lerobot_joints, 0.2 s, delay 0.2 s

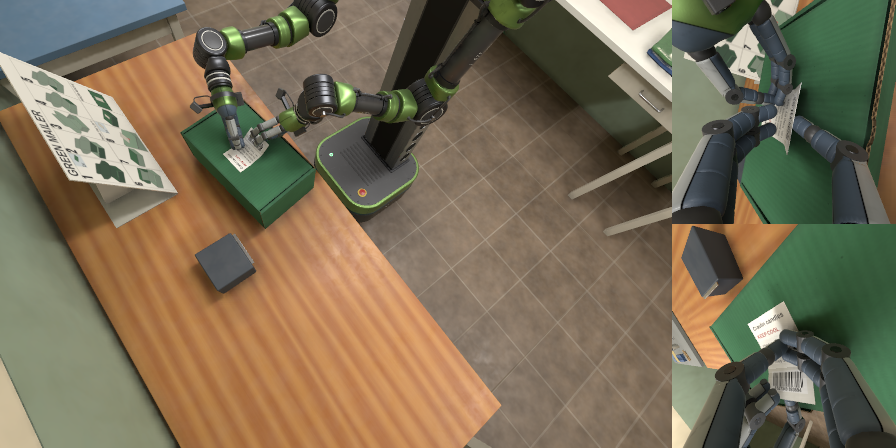R joints -3 22 81 68 -74 109, 656 -19 151, 17 51 -84, -27 -80 -54, 0, tips 0 -5 145, 12 4 146, -12 4 146. L joints -18 7 109 17 -97 17, 599 8 165, 78 -32 -54, -61 -19 -77, 16, tips 0 17 145, 12 -16 147, -12 -15 147. Torso joints 635. Base. Camera 808 483 934, -28 -19 -94, -79 60 12
{"right_j1.pos": -3.4, "right_j2.pos": 21.8, "right_j3.pos": 81.1, "right_j4.pos": 67.6, "right_j5.pos": -73.6, "right_j6.pos": 109.3, "right_grip.pos": 0, "right_thumb_x.pos": 0.0, "right_thumb_y.pos": -4.8, "right_thumb_z.pos": 144.9, "right_index_x.pos": 11.5, "right_index_y.pos": 3.9, "right_index_z.pos": 146.0, "right_middle_x.pos": -11.5, "right_middle_y.pos": 3.7, "right_middle_z.pos": 146.1, "left_j1.pos": -18.2, "left_j2.pos": 6.6, "left_j3.pos": 108.9, "left_j4.pos": 16.9, "left_j5.pos": -96.5, "left_j6.pos": 16.7, "left_grip.pos": 12, "left_thumb_x.pos": 0.0, "left_thumb_y.pos": 17.0, "left_thumb_z.pos": 144.8, "left_index_x.pos": 11.5, "left_index_y.pos": -16.0, "left_index_z.pos": 146.6, "left_middle_x.pos": -11.5, "left_middle_y.pos": -15.4, "left_middle_z.pos": 146.6, "t1.pos": 634.8, "forward.pos": 0.0, "left.pos": 0.0, "turn_left.pos": 0.0}

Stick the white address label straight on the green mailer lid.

{"right_j1.pos": -3.2, "right_j2.pos": 20.2, "right_j3.pos": 82.1, "right_j4.pos": 67.8, "right_j5.pos": -73.6, "right_j6.pos": 108.8, "right_grip.pos": 0, "right_thumb_x.pos": 0.0, "right_thumb_y.pos": -3.3, "right_thumb_z.pos": 144.8, "right_index_x.pos": 11.5, "right_index_y.pos": 3.4, "right_index_z.pos": 145.8, "right_middle_x.pos": -11.5, "right_middle_y.pos": 2.8, "right_middle_z.pos": 145.6, "left_j1.pos": -18.2, "left_j2.pos": 6.6, "left_j3.pos": 108.8, "left_j4.pos": 16.9, "left_j5.pos": -96.5, "left_j6.pos": 16.7, "left_grip.pos": 13, "left_thumb_x.pos": 0.0, "left_thumb_y.pos": 17.0, "left_thumb_z.pos": 144.7, "left_index_x.pos": 11.5, "left_index_y.pos": -16.3, "left_index_z.pos": 146.7, "left_middle_x.pos": -11.5, "left_middle_y.pos": -15.7, "left_middle_z.pos": 146.7, "t1.pos": 634.9, "forward.pos": 0.0, "left.pos": 0.0, "turn_left.pos": 0.0}
